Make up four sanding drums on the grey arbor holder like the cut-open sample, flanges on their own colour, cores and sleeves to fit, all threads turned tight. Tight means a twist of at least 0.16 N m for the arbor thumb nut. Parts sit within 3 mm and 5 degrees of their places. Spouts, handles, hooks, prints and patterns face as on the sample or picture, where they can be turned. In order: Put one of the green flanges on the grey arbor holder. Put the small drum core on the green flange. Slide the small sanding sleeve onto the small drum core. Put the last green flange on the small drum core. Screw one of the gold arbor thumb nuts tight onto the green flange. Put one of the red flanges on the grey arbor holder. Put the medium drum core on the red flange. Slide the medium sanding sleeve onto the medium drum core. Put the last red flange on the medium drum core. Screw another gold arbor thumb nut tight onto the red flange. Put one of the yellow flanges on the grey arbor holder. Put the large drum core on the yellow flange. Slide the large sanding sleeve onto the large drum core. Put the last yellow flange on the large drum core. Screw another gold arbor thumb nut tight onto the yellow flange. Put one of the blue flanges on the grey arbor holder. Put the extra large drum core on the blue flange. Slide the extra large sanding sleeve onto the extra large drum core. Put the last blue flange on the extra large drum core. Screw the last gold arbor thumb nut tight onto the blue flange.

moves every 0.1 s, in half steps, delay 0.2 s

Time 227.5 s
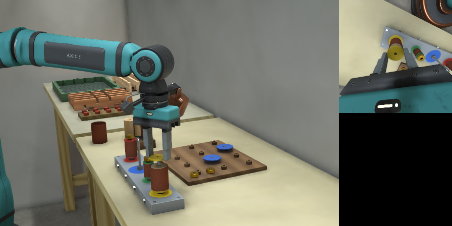C514 R490598537500600499419500558043

R498506502
R498512502
R498514500
R496516501
R496518501
R497516503
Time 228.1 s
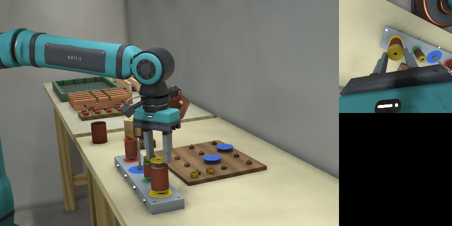C514 R490601537500600499419500558043

R498510502
hold
hold
R498498500
hold
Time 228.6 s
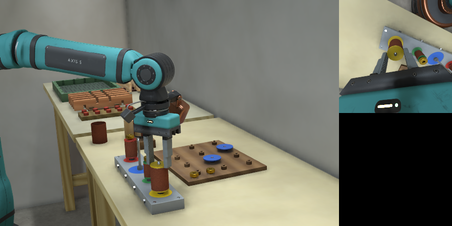C514 R490603537500600500419500558043

hold
hold
R498498500500500500515
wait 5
R502486508500496500500
R508480517500488500500
R523484542500480500500
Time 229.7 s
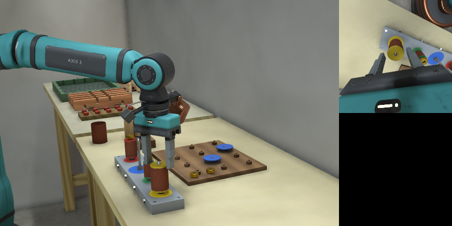C514 R490603537500600500419500558058

R541502567500472500500
R556522590500466500500
R565536603500460500479
R568546608502458500500
R566550606502458500500
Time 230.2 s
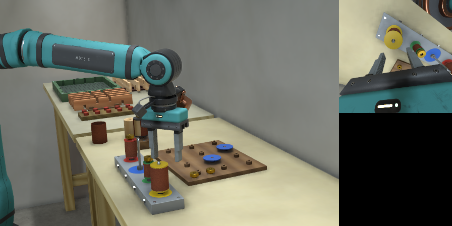C514 R497603549500600499410500544058

R560554597502462498500
R551552583502466498500
R533546558502472498500
R520536537500480500500
R508522517500488500500
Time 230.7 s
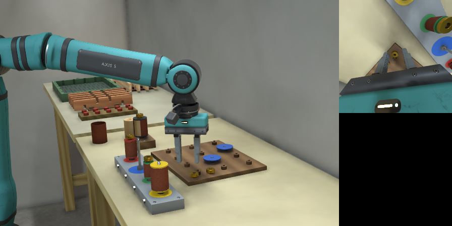C514 R510614568500600499401500517037

hold
hold
hold
hold
hold
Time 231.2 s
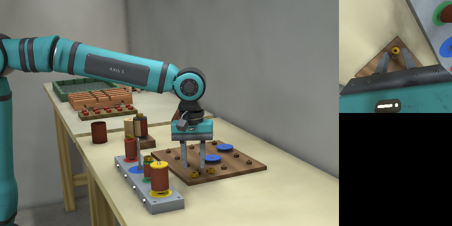C514 R512618572500600500400500510037

hold
R500498500
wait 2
R498510500
R498522500
R498532500
R498530500
R496520501
